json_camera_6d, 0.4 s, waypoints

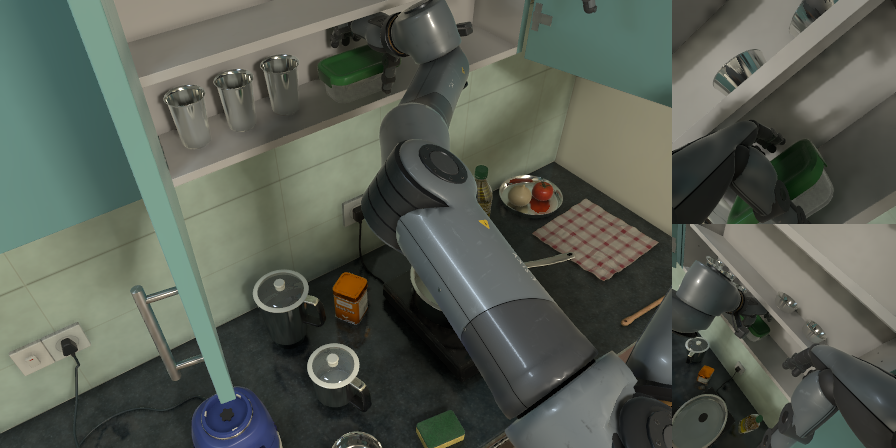R 332 -350 879, 6 73 68, -74 -43 52, 96, tips 17 -13 122, 29 106 124, 6 107 125, -18 107 121. L 58 -289 1018, -17 41 90, 51 82 -28, 96, tips 17 12 122, 29 -107 123, 6 -107 125, -18 -107 121. Camera 1093, -6 -73 -68
{"right": {"position": [0.332, -0.350, 0.879], "rotation": [-0.668, 0.536, -0.516, -0.742, -0.426, 0.518], "gripper": 0.096, "thumb": [0.017, -0.013, 0.122], "index": [0.029, 0.106, 0.124], "middle": [0.006, 0.107, 0.125], "ring": [-0.018, 0.107, 0.121]}, "left": {"position": [0.058, -0.289, 1.018], "rotation": [0.844, -0.409, 0.348, 0.509, 0.815, -0.276], "gripper": 0.096, "thumb": [0.017, 0.012, 0.122], "index": [0.029, -0.107, 0.123], "middle": [0.006, -0.107, 0.125], "ring": [-0.018, -0.107, 0.121]}}

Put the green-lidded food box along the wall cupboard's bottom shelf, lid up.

{"right": {"position": [0.332, -0.350, 0.879], "rotation": [-0.668, 0.536, -0.516, -0.742, -0.426, 0.518], "gripper": 0.096, "thumb": [0.017, -0.013, 0.122], "index": [0.029, 0.106, 0.124], "middle": [0.006, 0.107, 0.125], "ring": [-0.018, 0.107, 0.121]}, "left": {"position": [0.139, -0.205, 0.916], "rotation": [0.844, -0.410, 0.347, 0.500, 0.836, -0.228], "gripper": 0.096, "thumb": [0.017, 0.013, 0.122], "index": [0.029, -0.107, 0.124], "middle": [0.006, -0.107, 0.125], "ring": [-0.018, -0.107, 0.121]}}
